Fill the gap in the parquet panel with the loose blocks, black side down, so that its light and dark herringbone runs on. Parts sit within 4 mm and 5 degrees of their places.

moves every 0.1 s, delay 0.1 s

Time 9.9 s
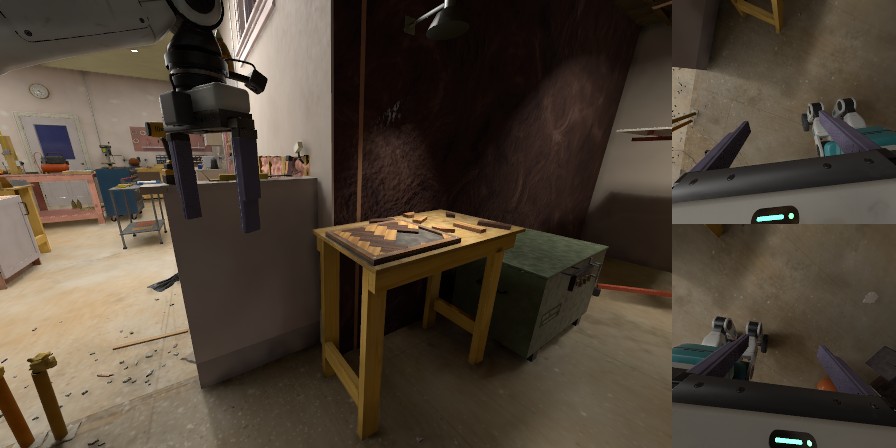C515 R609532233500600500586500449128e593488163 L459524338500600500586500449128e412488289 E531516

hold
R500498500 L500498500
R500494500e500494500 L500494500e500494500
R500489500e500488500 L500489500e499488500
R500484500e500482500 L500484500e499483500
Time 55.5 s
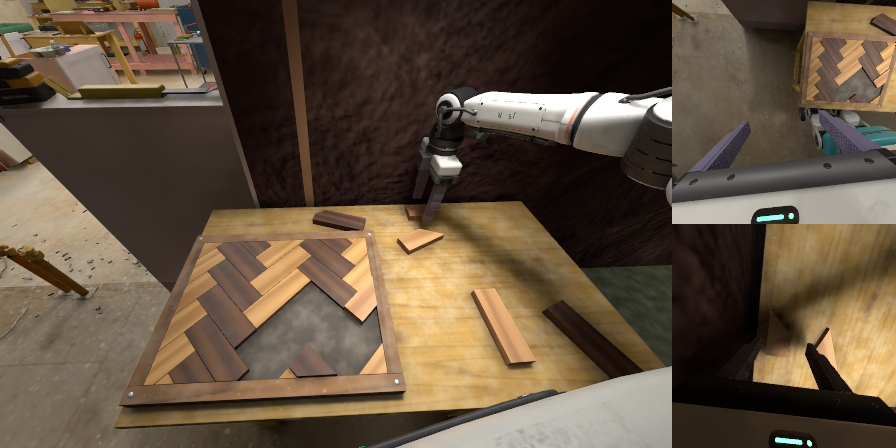C546 R562613376500600500505500400082e596530311 L394512279500600500597500524128e395477211 E486546

R500513500
R500510500
R499506500
hold
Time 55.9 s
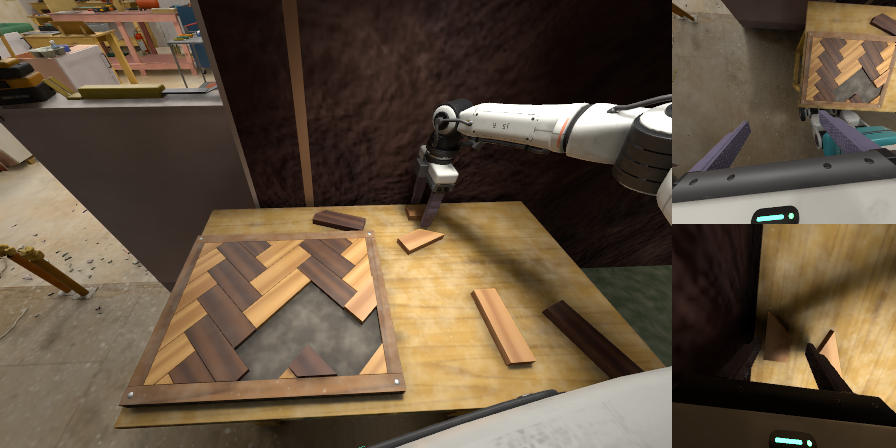C546 R562618376500600500505500400082e595532311 L394512278500600500597500524128e395477211 E486546

hold
R500500500500500500460
R500500500500500500460
R500500500500500500460
R500500500500500500460
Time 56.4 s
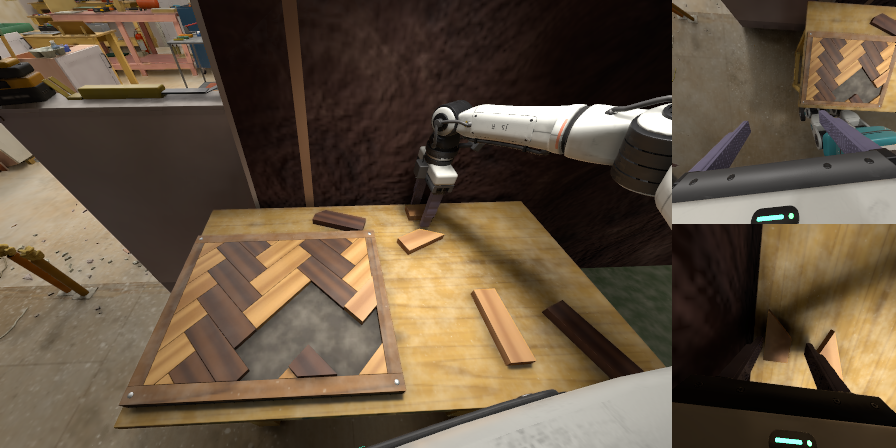C546 R562619376500600500505500400067e595533311 L394512278500600500597500524128e395477211 E486546

R500500500500500500460
R500500500500500500490
R500498500500500500490
R500492500500500500490
R500483499
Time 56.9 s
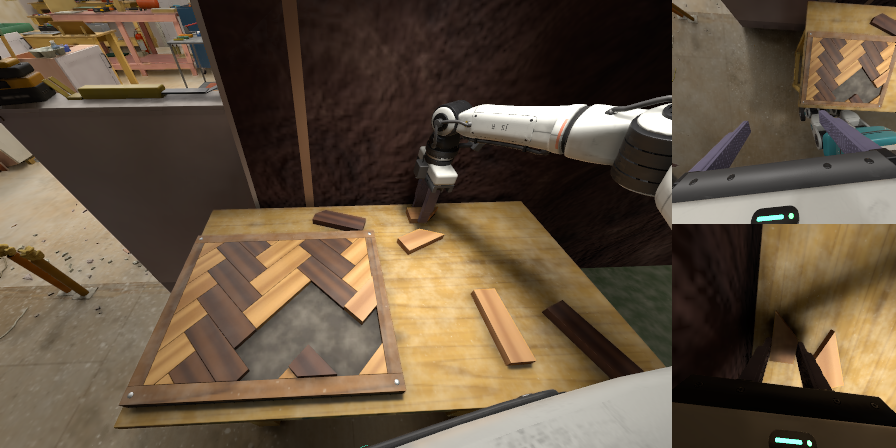C546 R562618376500600500505500400045e595532311 L394512278500600500597500524128e395477211 E486546

R497471493500498500500
R492463484500496500500
R484471470499492500500
R478484458499489500500
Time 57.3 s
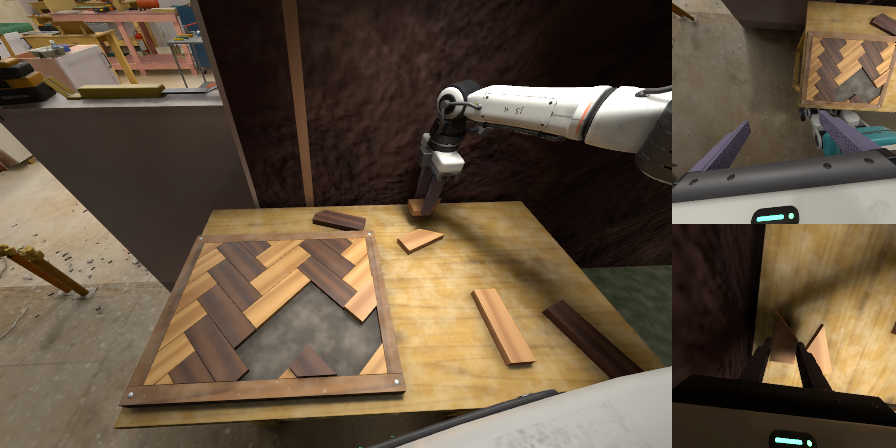C546 R560607372500600501508501400045e599527309 L394512278500600500597500524128e395477211 E486546

R475493452499488500500
R474496450499487500500e512493491
R474497450499487500500e508492493
R474498451499487500500e504494496
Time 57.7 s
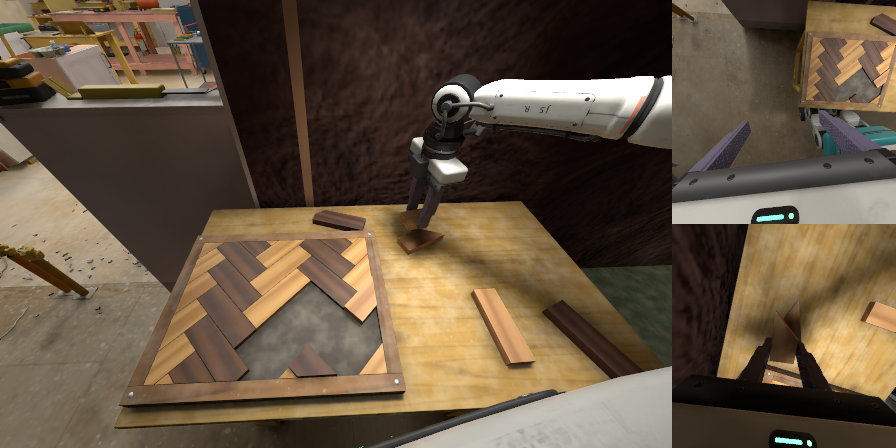C546 R549602353500600501526501403045e606523304 L394512278500600500597500524128e395477211 E486546

R474499451499487500500e502496498
R474499450499487500500e497496501
R474500450499487501500e494497503
R473501451499487501500e490496506
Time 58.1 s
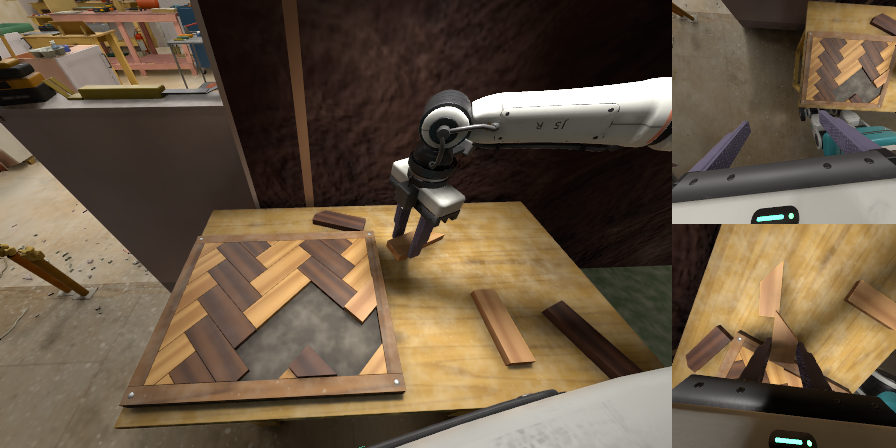C546 R538601331501600501544500410045e607521303 L394513278500600500597500524128e395477211 E486546

R474501451499487500500e484495509
R474502451499487500500e479494511
R474503451499487500500
R475504452499488500500
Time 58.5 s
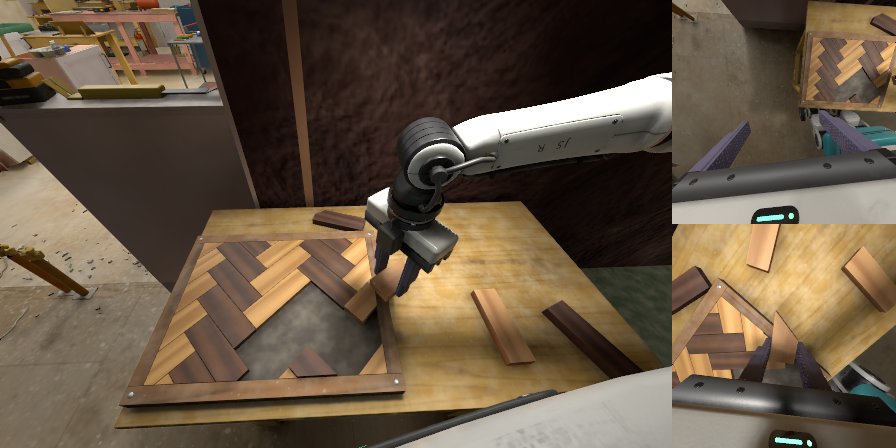C546 R527602309501600501561500421045e600518306 L394513278500600500597500524128e395477211 E486546

R479508460499490501500
R484512471499492501500
R491513484
R497512495
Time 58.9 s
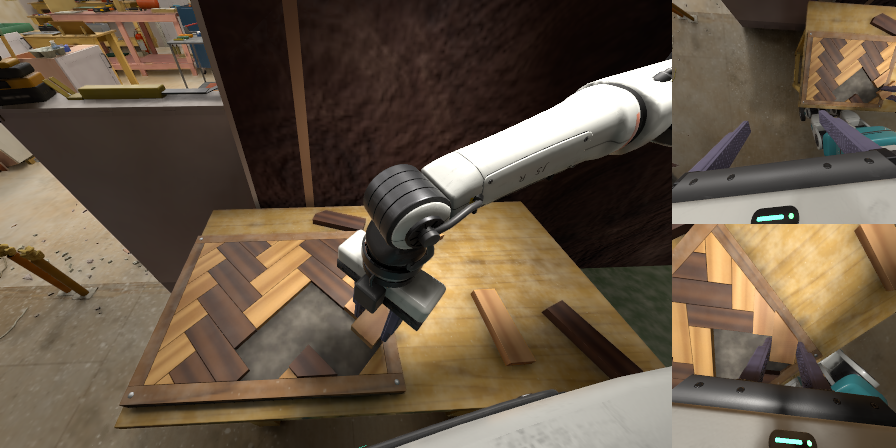C545 R518605292500600500573500431045e587518312 L394513278500600500597500524128e395477211 E486546

R500508499
R500505500
R500502500500499500500
hold
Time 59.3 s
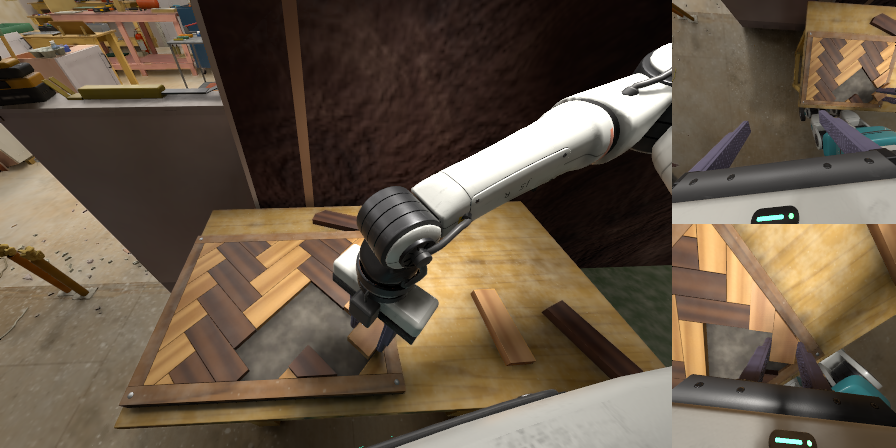C546 R517609290500600500573500432045e585520313 L394513278500600500597500524128e395477211 E486546

hold
hold
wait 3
R500502500
R499504500
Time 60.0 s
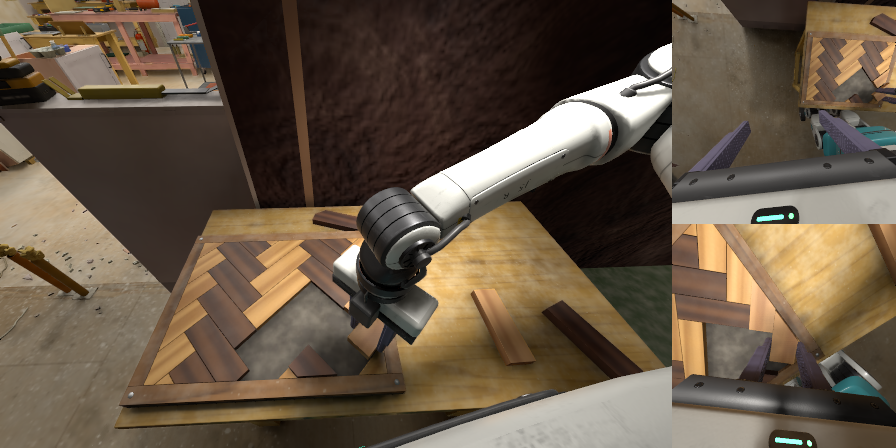C546 R517609291500600500574500433045e585520313 L394513278500600500597500524128e395477211 E486546

R499506500
R499507500
R500507500
R500507500e498500501
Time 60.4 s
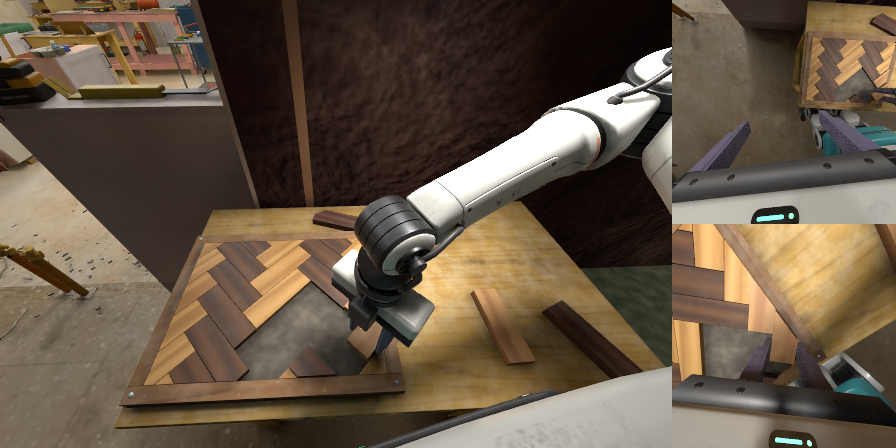C546 R517612290500600500574500433045e584522314 L394513278500600500597500524128e395477211 E486546

R500507500
R501506500
R501504500
R500503500
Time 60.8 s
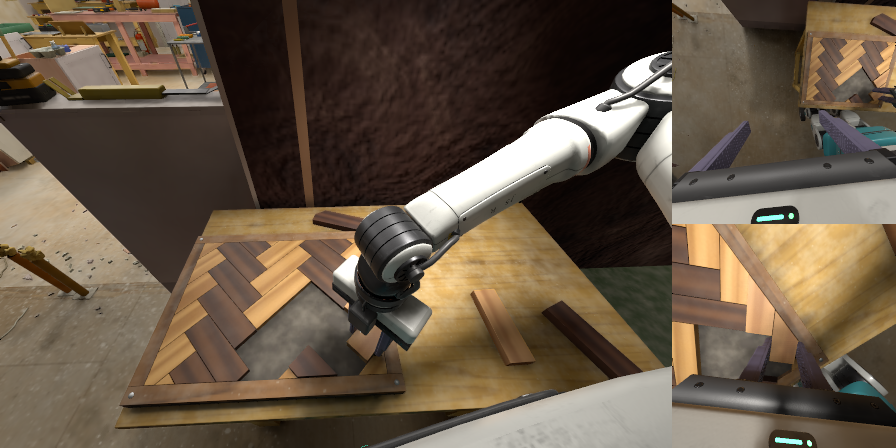C546 R517615291500600500574500433045e584523314 L394513278500600500597500524128e395477210 E486546

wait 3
R500500500500500500510
R500500500500500500508
hold
hold
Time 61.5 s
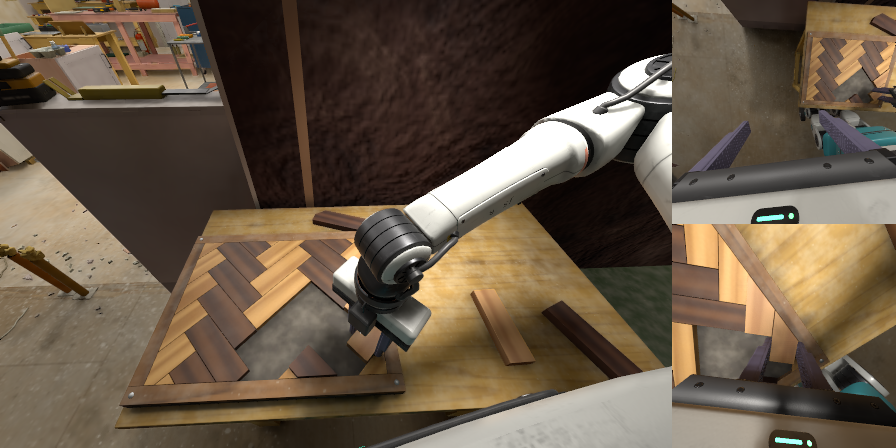C546 R517616290500600500574500433045e584524314 L394513278500600500597500524128e395477210 E486546

hold
hold
R500496500
R500490500
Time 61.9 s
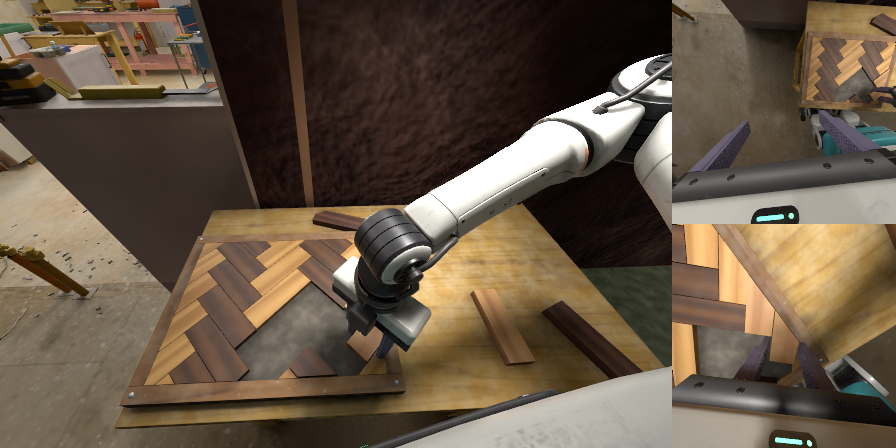C546 R517616290500600500574500433053e584524314 L394513278500600500597500524128e395477210 E486546

R505482503500503500500
R513473507500507500500
R524474513500513500514
R536485520500520500500
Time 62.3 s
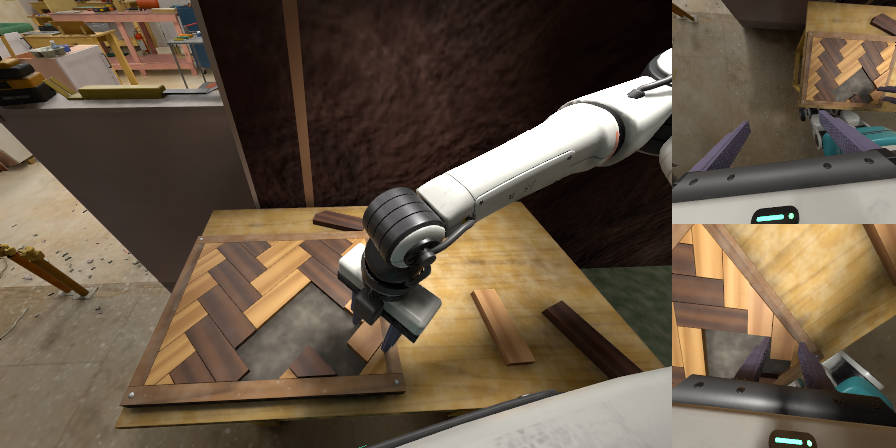C546 R520608292500600500570500429053e589520312 L394513278500600500597500524128e395477210 E486546

R544495523500525500500
R547498522500527499500e550508467
R548498521500527499500e545508463
R548499519500527499500e542512461
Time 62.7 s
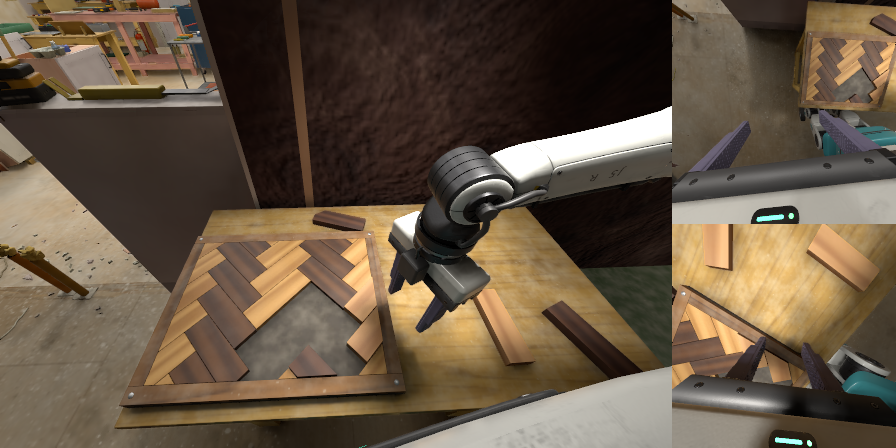C546 R537604301499600500541500409067e611521299 L394513278500600500597500524128e394477210 E486546

R549499516500527499500e536516460
R550499514500528499500e532518458
R551500510500528499500
R552500507500528499500
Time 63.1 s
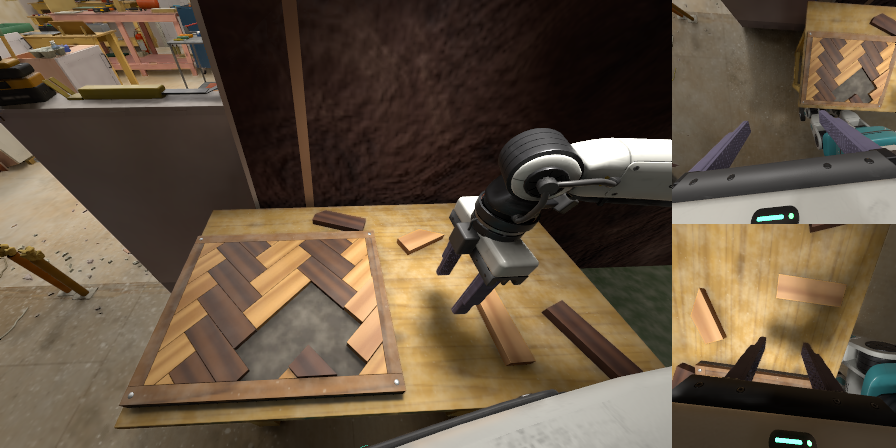C546 R559603308499600499500499400067e629528281 L394513278500600500597500524128e395477210 E486546

R552501502500528499500
R552501497500528499500
R551501491501528498500
R549502485500527498500e506527450
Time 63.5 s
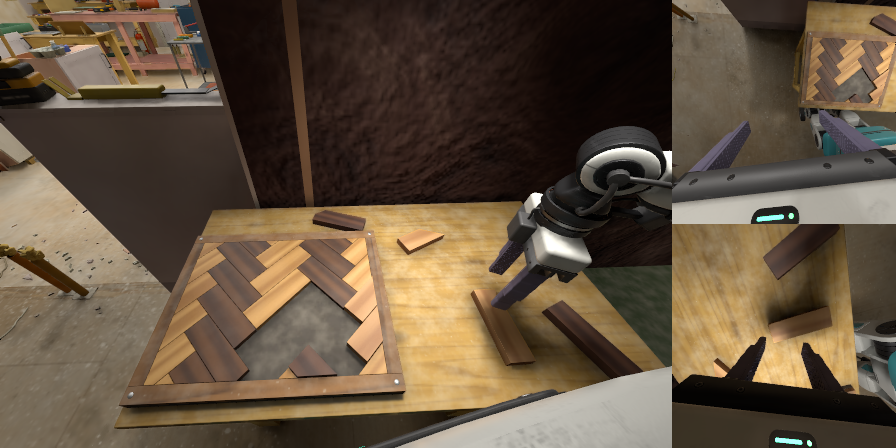C546 R581603309498600499459499409067e638539259 L394513278500600500597500524128e395477211 E486546

R548503480500526499500
R547503478500525499500
R546504477499524499500e496508453
R545504478500524499500e495494456
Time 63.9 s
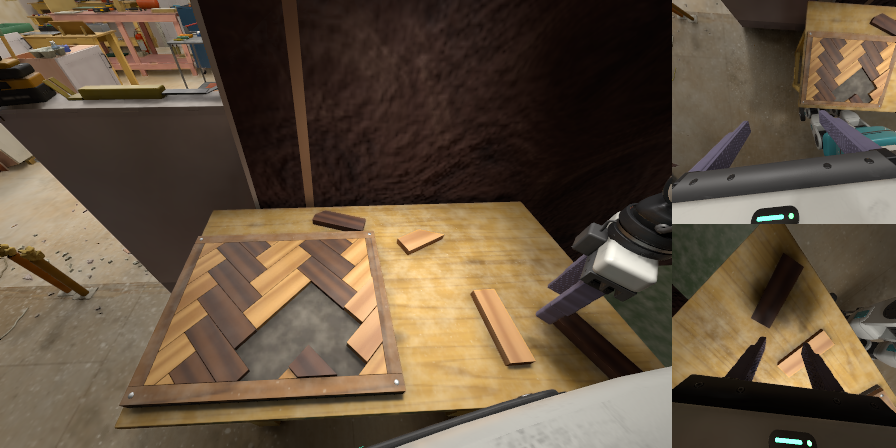C546 R603605301499600500426499433067e638550236 L394513278500600500597500524128e394477210 E486546

R538507481500520499500
R528511487500514499500
R517513493500509499500
R508512497
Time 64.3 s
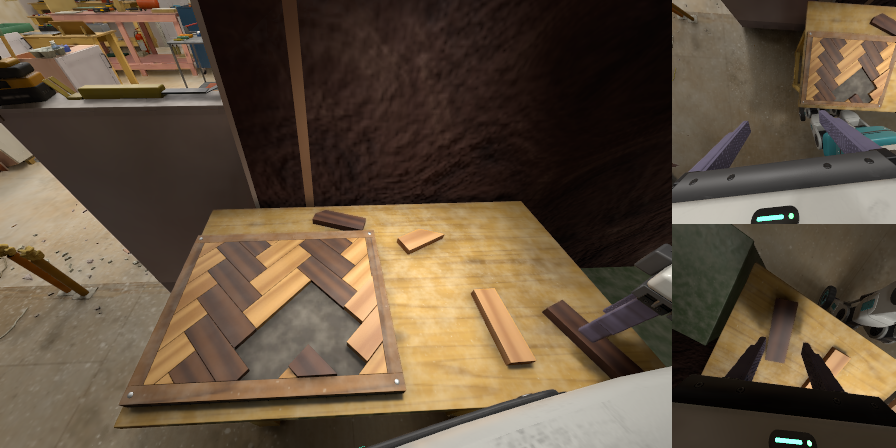C545 R619607293499600500409499458067e636549220 L394512278500600500597500524128e395477211 E486546

R502509499
R500505500
R500503500
hold
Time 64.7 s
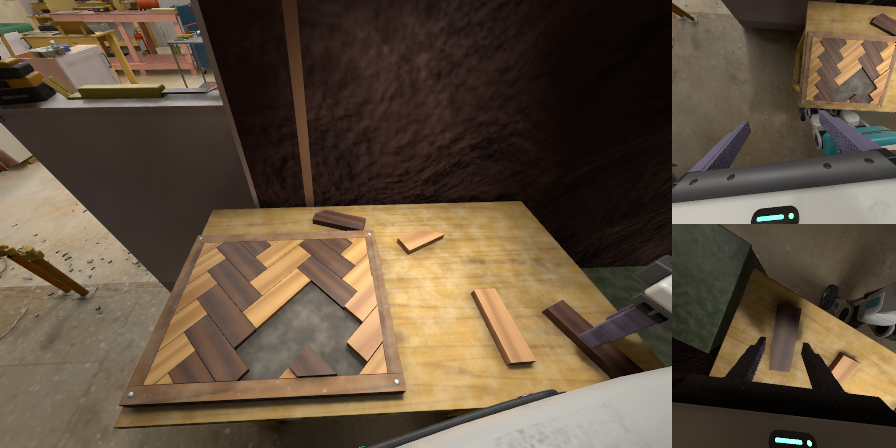C546 R621611292499600500408500461067e635549218 L394512279500600500597500524128e395477211 E486546

hold
hold
R499505501
R499510501
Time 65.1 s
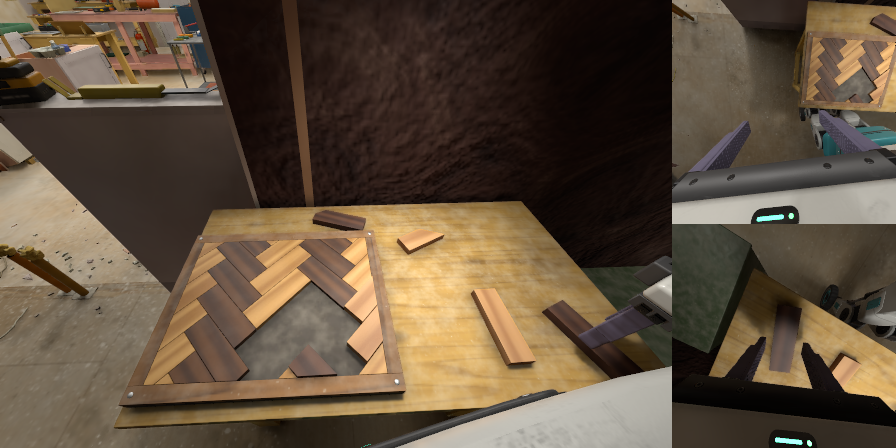C546 R621612292500600500408500461067e635549218 L394512278500600500597500524128e395477211 E486546

R500513500e499503501
R500513500
R500510500
R500506500
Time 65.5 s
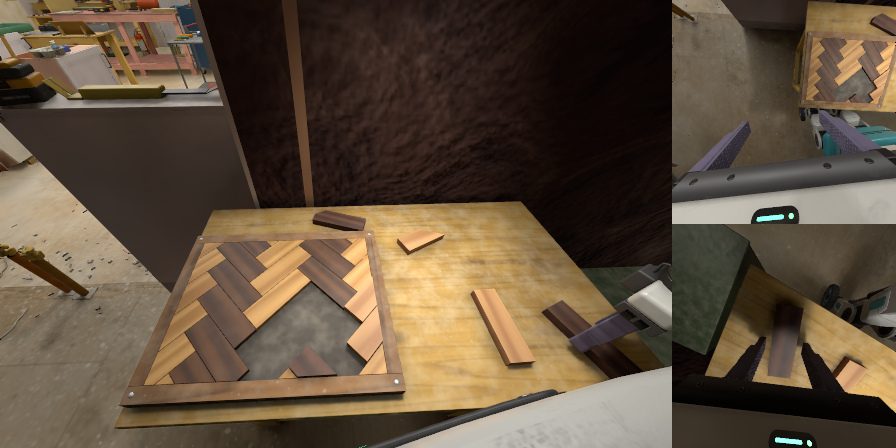C546 R621618292500600500408500461067e635550218 L394513278500600500597500524128e395477211 E486546

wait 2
R500500500500500500460
R500500500500500500460
R500500500500500500460
hold
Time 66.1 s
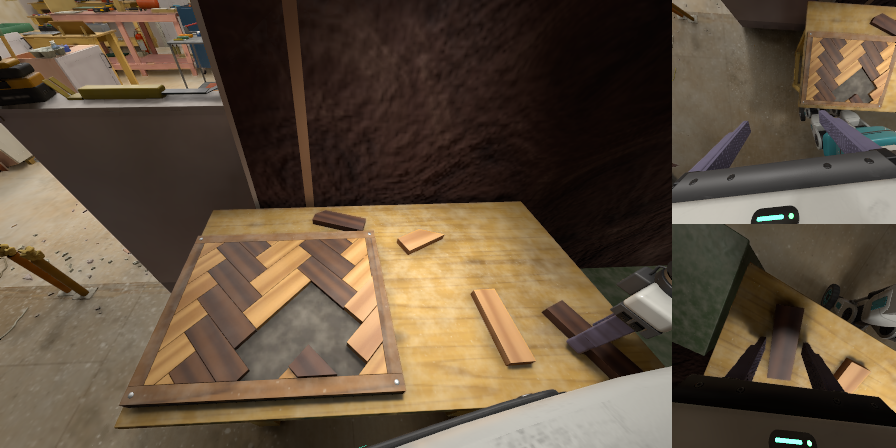C546 R621619292500600500408500461067e635550218 L394513278500600500597500524128e395477210 E486546

R500500500500500500460
R500500500500500500460
R500499500500500500490
R500493500500500500490
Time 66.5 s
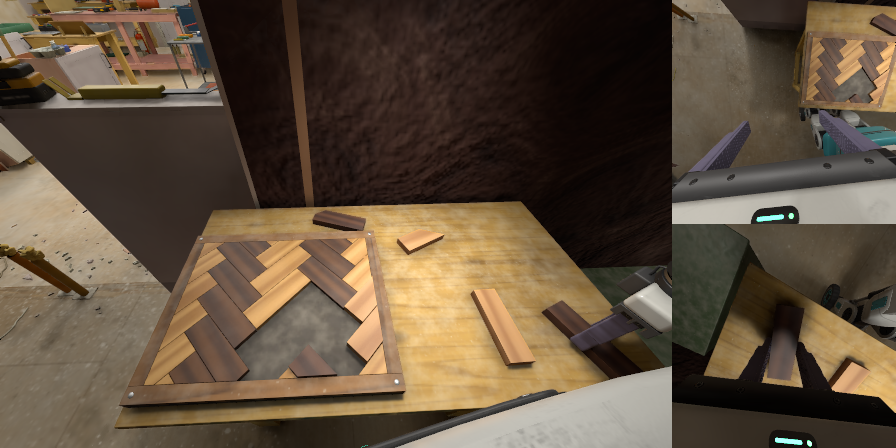C546 R621619292500600500408500461045e635550218 L394513278500600500597500524128e395477211 E486546

R499484500500500500490
R494472502e501501506
R485465504499499500500e504500513
R470472509499497500500e507497524
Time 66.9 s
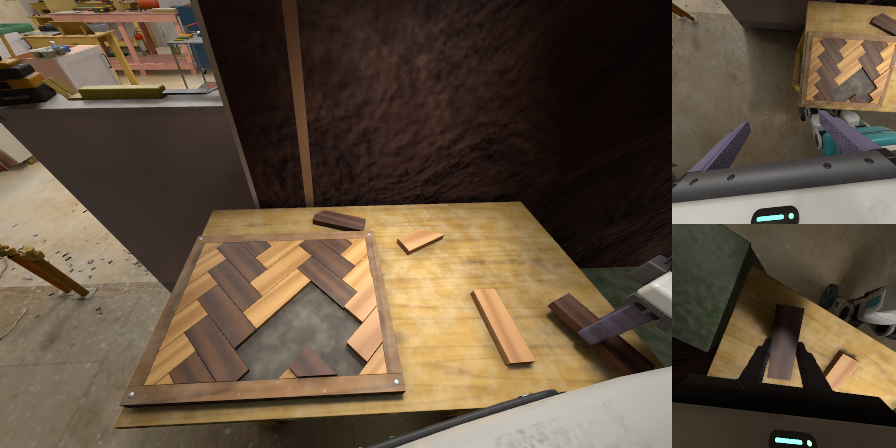C545 R619610293500600501408500461045e635550219 L394513279500600500597500524128e395477211 E486546

R458484513499496500500
R451492515500495500500
R449496514500495500500
R449497513500495501500
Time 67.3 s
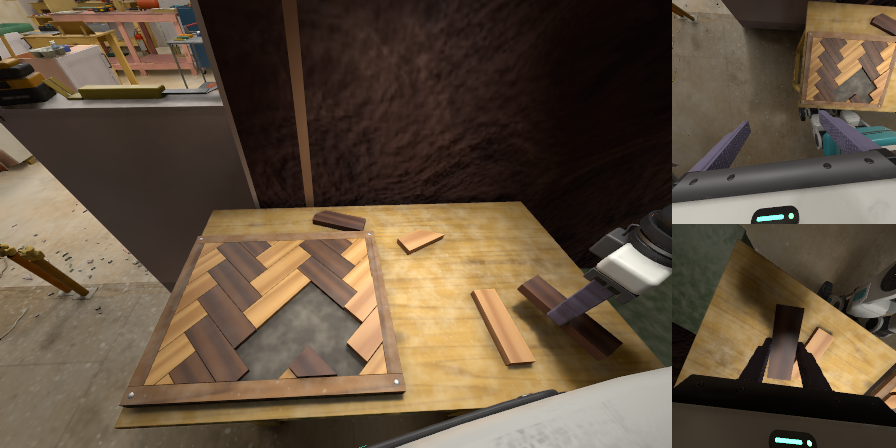C546 R600603298501600500411500455045e639546233 L394513278500600500597500524128e395477210 E486546

R449498513501495501500
R448498512500495501500
R448498512500495501500
R448498511500495501500
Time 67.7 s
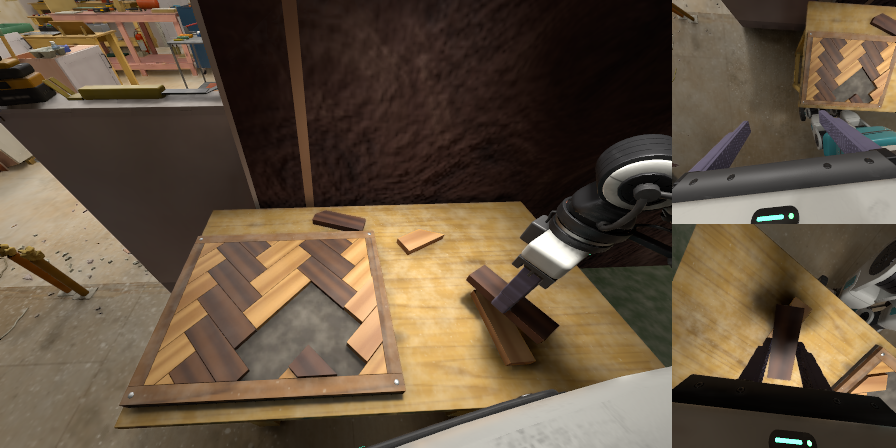C545 R578602304501600500415501448045e638538256 L394513278500600500597500524128e395477211 E486546

R448498509500494501500e478480555
R447499508500494501500e471480555
R447499507501495501500e465482552
R447500505500495501500e461485548
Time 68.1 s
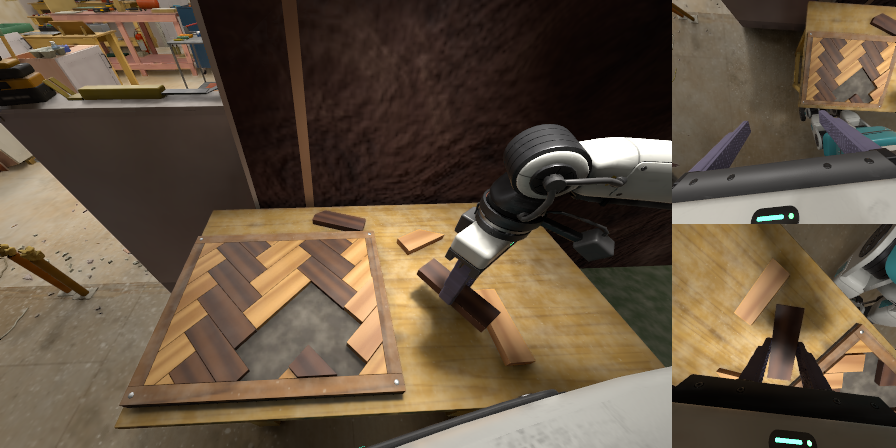C546 R555602307501600499419500441045e628530282 L394513278500600500597500524128e395477210 E486546

R447499503500495501500e458486543
R447500501500495501500e453489539
R447501499501495501500e451492534
R447501496501495501500e451493529
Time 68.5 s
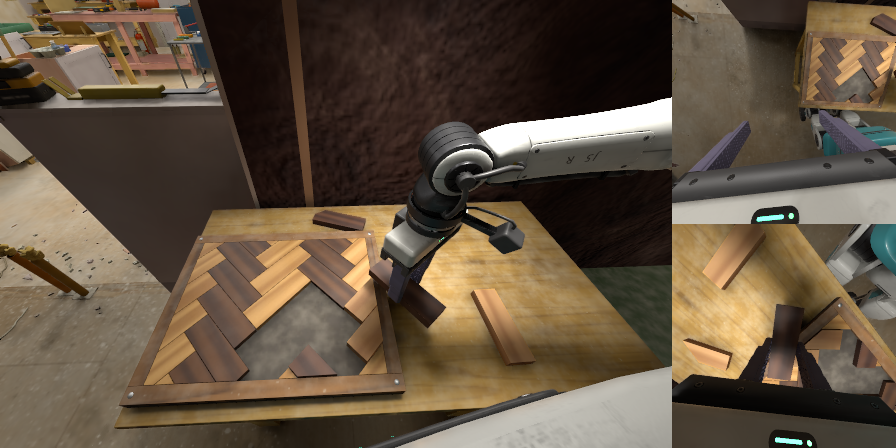C546 R531602308501600499424500435045e608523302 L394513278500600500597500524128e395477210 E486546

R448501495500494501500e448495524
R448502495500494501500
R450504495500495501500
R460508496500496501500
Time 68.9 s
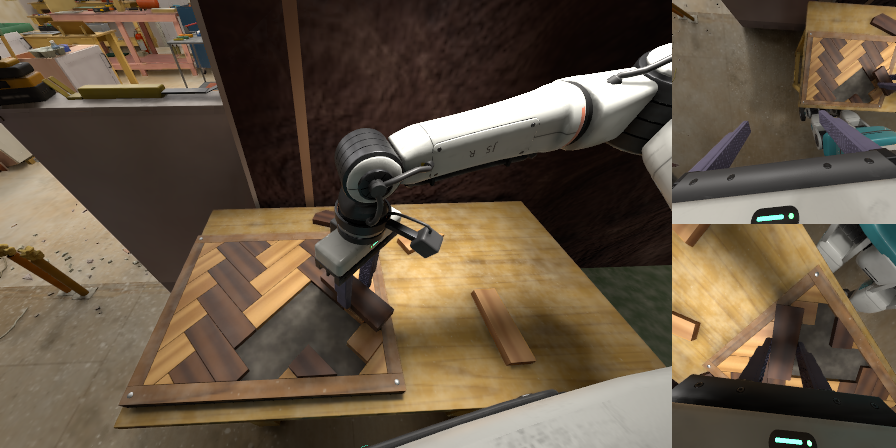C546 R508603306501600500430500429045e584521314 L394512278500600500597500524128e395477211 E486546

R472511498500497501500
R486512499
R496511500
R500507500
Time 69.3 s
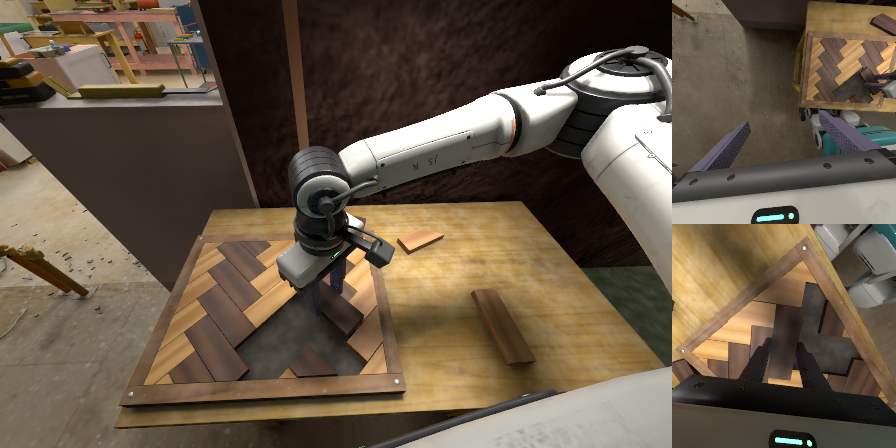C546 R498607305500600500432500426045e571524317 L394512278500600500597500524128e395477211 E486546

R500504500
hold
hold
hold
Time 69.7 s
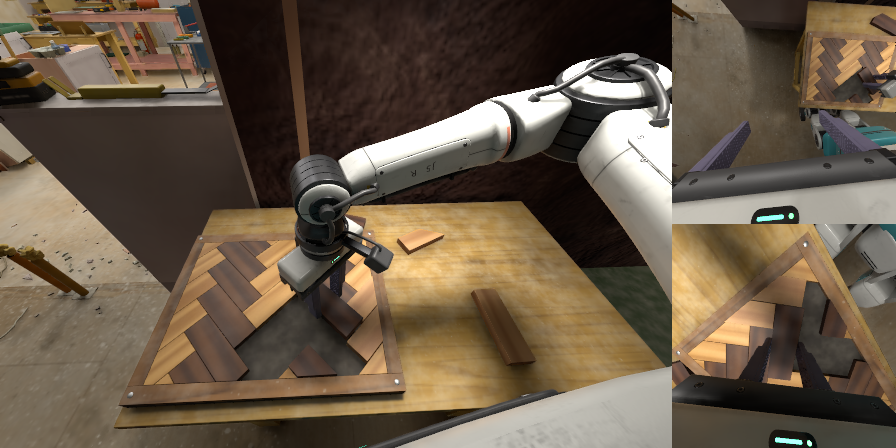C546 R498609305500600500432500426045e570525317 L394512278500600500597500524128e395477211 E486546

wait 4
R500501501
R499503502
R499505501
R500507500
R500508500
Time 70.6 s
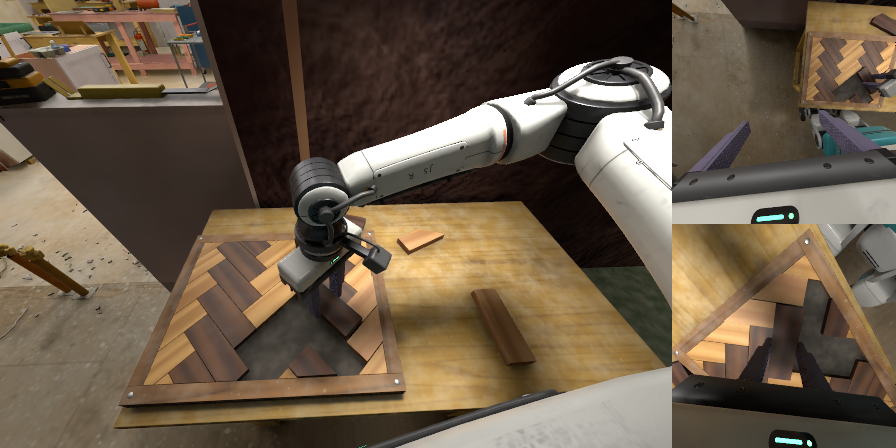C546 R498611305500600500432500426045e570526317 L394512278500600500597500524128e395477211 E486546

R500508500
R500506500
R500505501
R500505501
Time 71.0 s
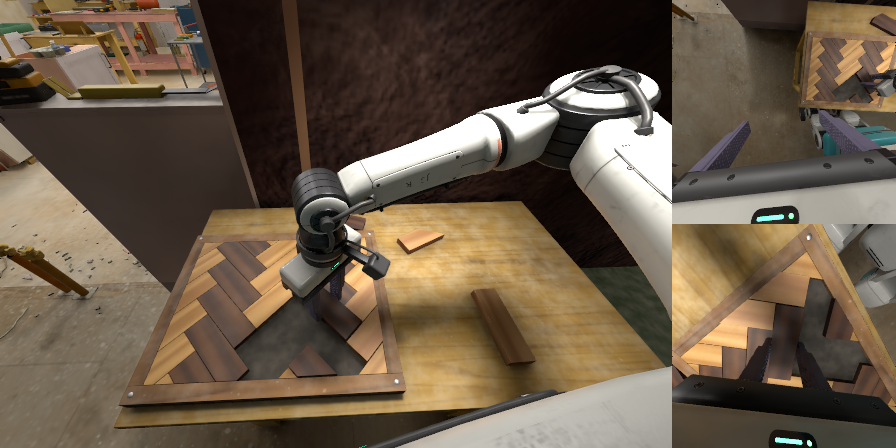C545 R498614305500600500432500426045e570528318 L394512278500600500597500524128e395477211 E486546

R500504501
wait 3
R500500501500500500510
R500500501500500500508
hold
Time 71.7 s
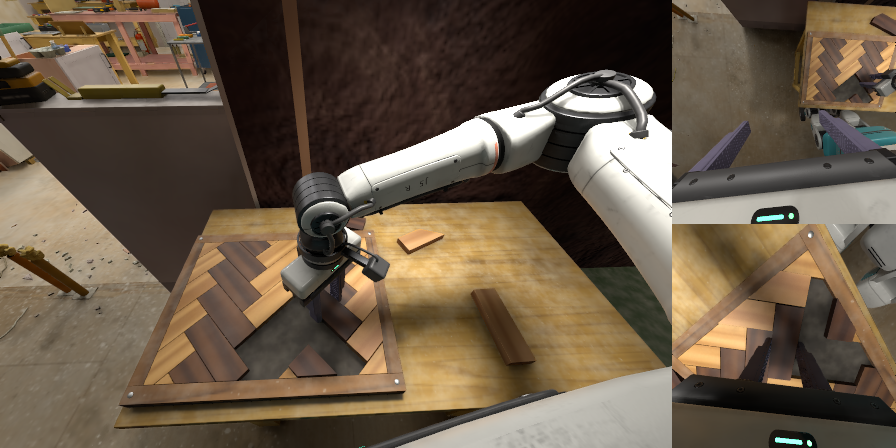C545 R498615305500600499433499426045e570529318 L394512278500600500597500524128e395477211 E486546

hold
hold
hold
R500496499
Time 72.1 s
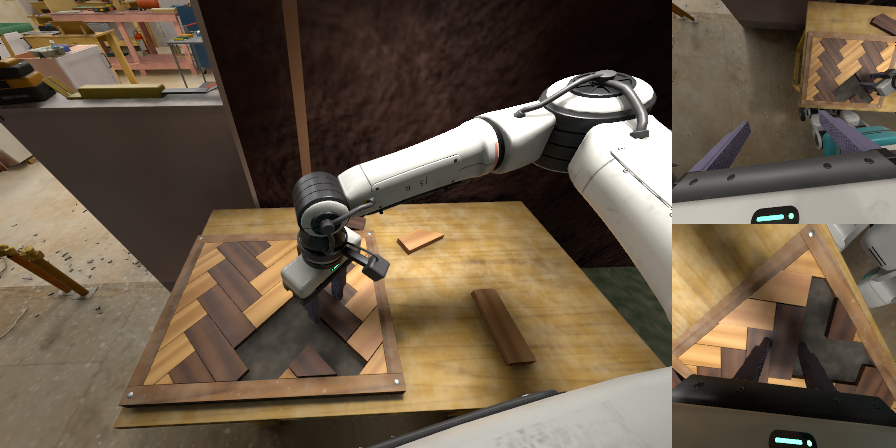C546 R498615306500600499433499426053e570529318 L394512278500600500597500524128e395477211 E486546

R500490499
R504481503500504500514
R511473509500510500500
R522475517500519500500e525482493
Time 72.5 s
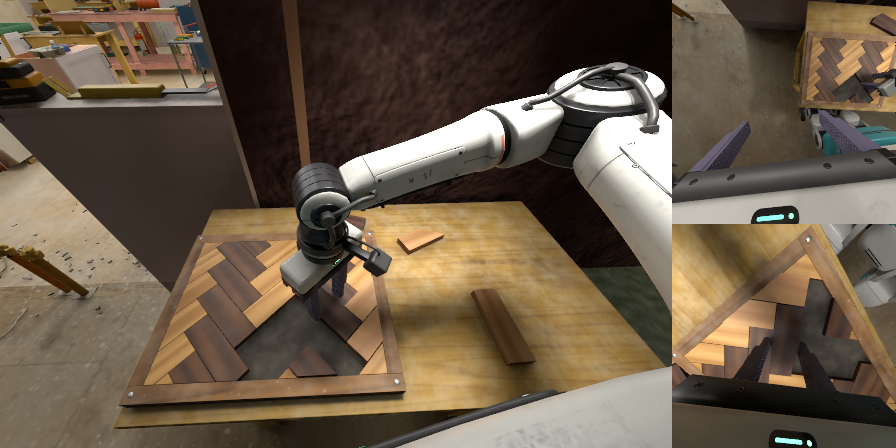C546 R498611306500600500431499428053e571526317 L394512278500600500597500524128e395477211 E486546

R533485526500529500500e534489491
R539494532500535500500
R541498533500537499500
R541499533500538499500
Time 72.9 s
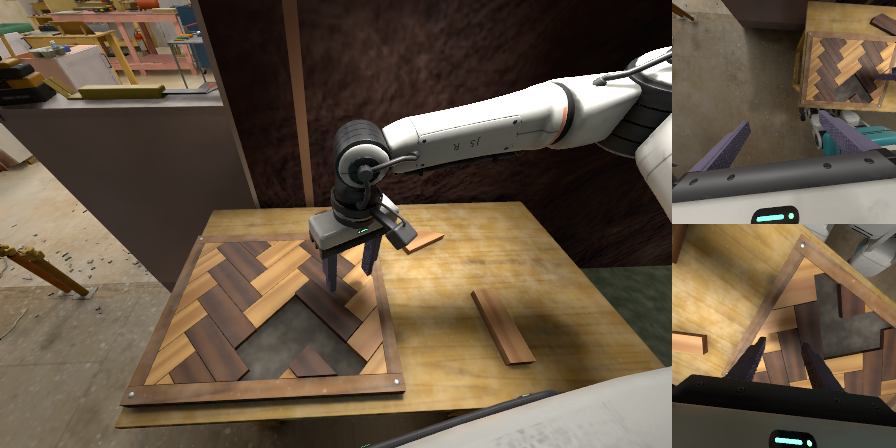C545 R511604317499600500408499461067e586522314 L394513278500600500597500524128e395477211 E486546

R541499533500537499500
R541500534500537500500
R541501533500537500500
R541502533500537499500e519499488
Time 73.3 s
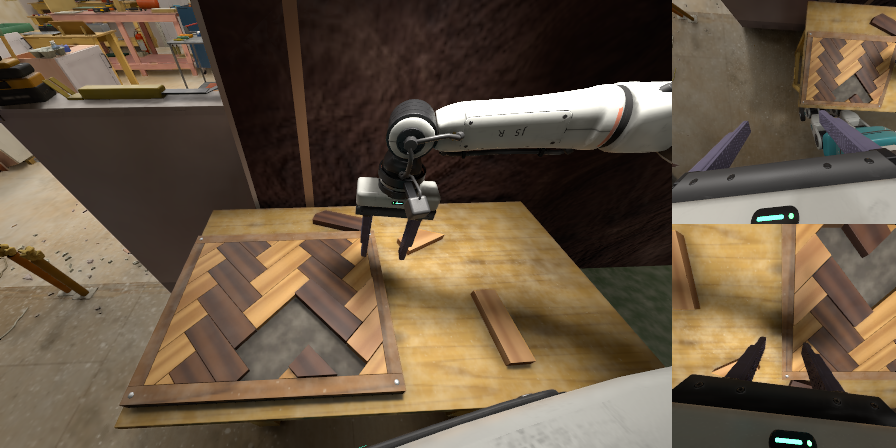C546 R529603331499600500402499517067e600524308 L394513278500600500597500524128e395477210 E486546

R541503533500537499500e515500490
R539504532501536499500
R538506531501534499500
R532508526500528499500
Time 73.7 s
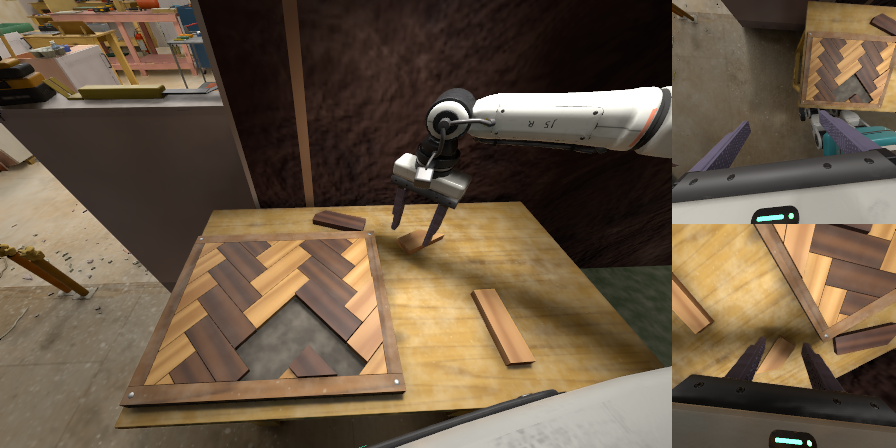C546 R547605346499600500426500568067e608525303 L394513279500600500597500524128e395477210 E486546

R523512518500520500500
R513514511501512500500
R506512505501506499500
R501509502
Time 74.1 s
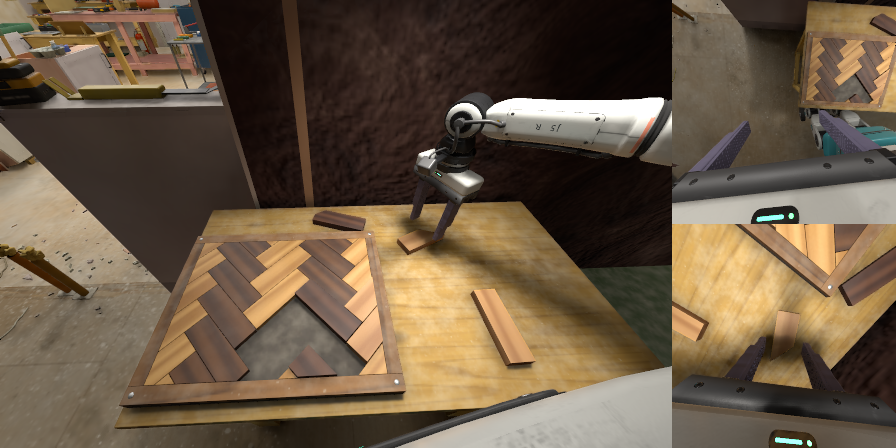C546 R558609354499600500452500588067e610528302 L394513278500600500597500524128e395477210 E486546

R500506501
R500503500
hold
hold
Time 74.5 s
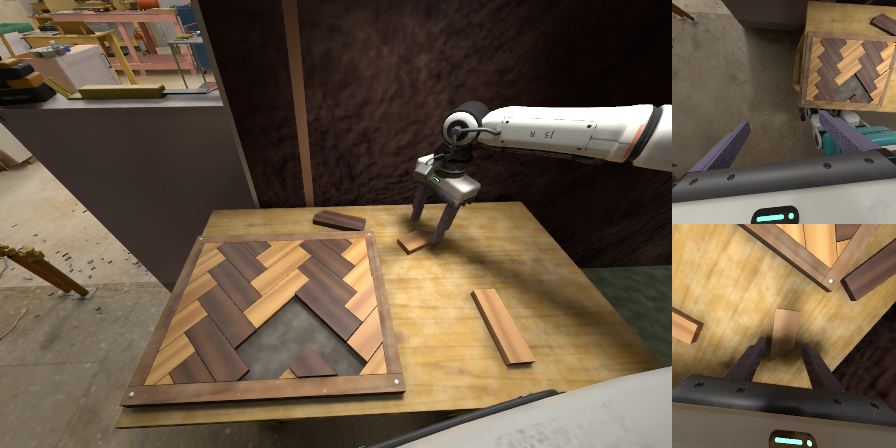C546 R558612355500600500454500589067e609529302 L394513278500600500597500524128e395477210 E486546

hold
R500505499
R500510498
R500513499
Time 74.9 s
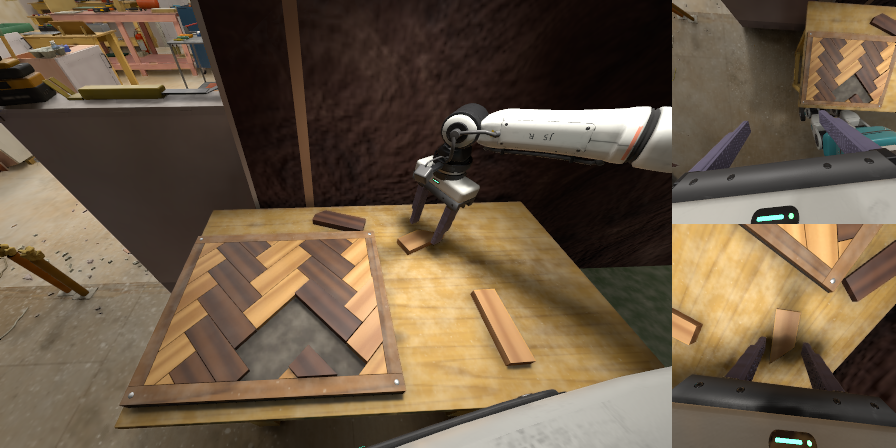C546 R558614355500600500454500589067e610529302 L394513278500600500597500524128e395477211 E486546

R499513500
R499510500
R500506500500500500460
R500503500500500501460
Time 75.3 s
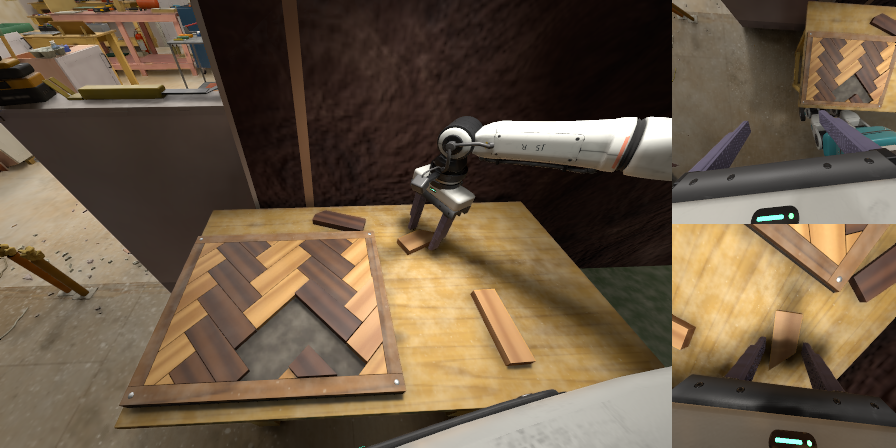C546 R558618354500600500454500589067e609531303 L394513278500600500597500524128e395477210 E486546

R500501500500500500460
hold
R500499500500500500460
R500500500500500500490
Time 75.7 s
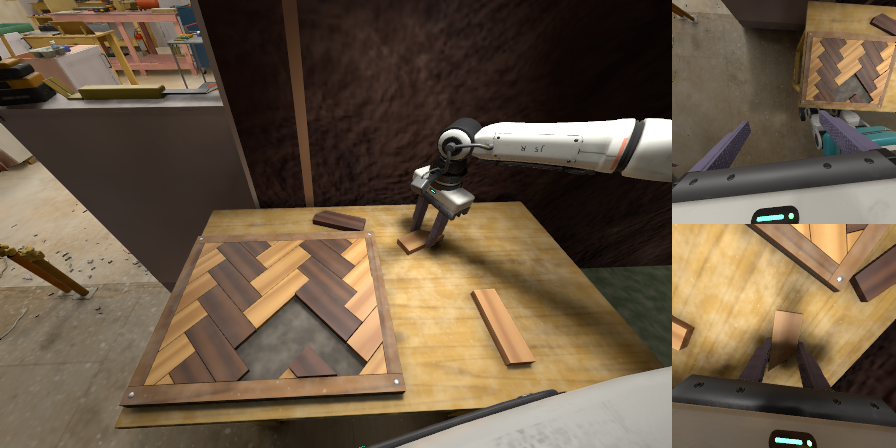C546 R558619354500600500454500589045e609531303 L394513278500600500597500524128e395477210 E486546

R500499500500500500490
R500493500500500500490
R499484500
R496471497500496500500
R491463492500489500500e502483496
